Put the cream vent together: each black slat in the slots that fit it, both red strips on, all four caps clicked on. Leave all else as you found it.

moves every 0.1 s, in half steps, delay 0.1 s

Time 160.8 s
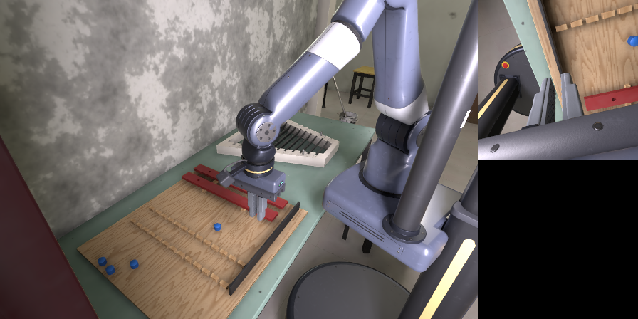C532 R516614372500600500418500557011e570496394

B513446500
B511452500
B510459500
B508470500
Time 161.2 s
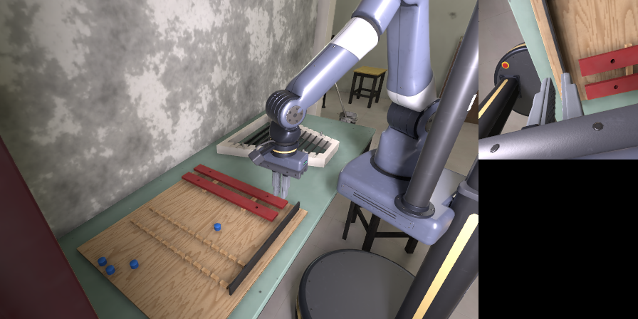C532 R531614390500600500418500557011e586496412

B505481500
hold
hold
hold
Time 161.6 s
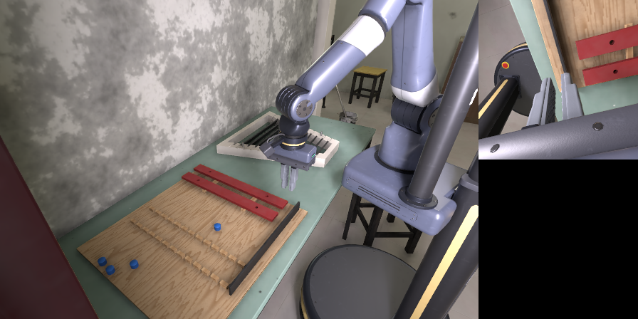C532 R536614396500600500418500557011e592496420

hold
hold
R494508492500500500509
R485520481
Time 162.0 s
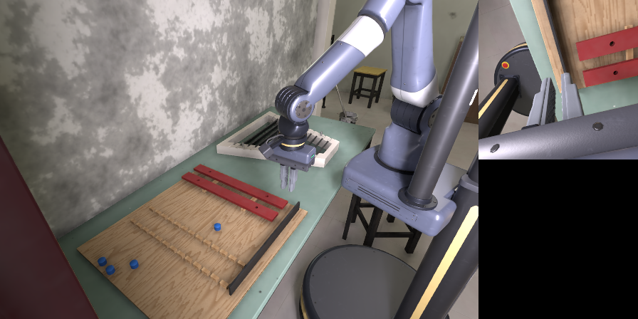C532 R535614395500600500418500557011e592496420

R475534466500502500500
R468546457
R465556453
R468560457
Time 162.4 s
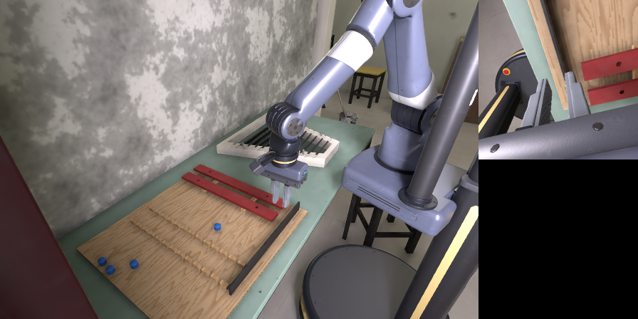C532 R529623387500600500418500558020e584502414

R474560464501502502500
R479556473
R489546486
R498532497
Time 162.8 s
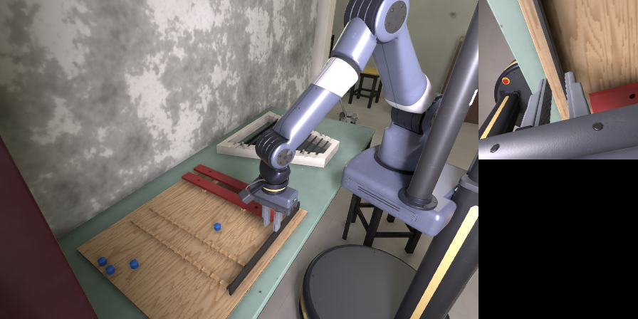C532 R524636380500600501419499559020e575512407

R501516502
hold
hold
hold
R500510500
